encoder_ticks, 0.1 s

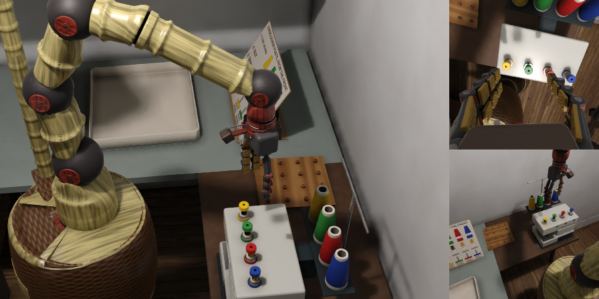R joints 37 -9 23 102 1 64 -30, 397 -267 411, 1 1 -100, -12 -99 -1, 82. Torso joints 254. Base. Camera -168 -1185 1521, 33 65 -69, 89 -46 0
2463,1949,2310,3205,2056,2773,1710,82,254,0,0,2048

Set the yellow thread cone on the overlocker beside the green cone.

2470,1946,2307,3206,2055,2784,1705,122,254,0,0,2048
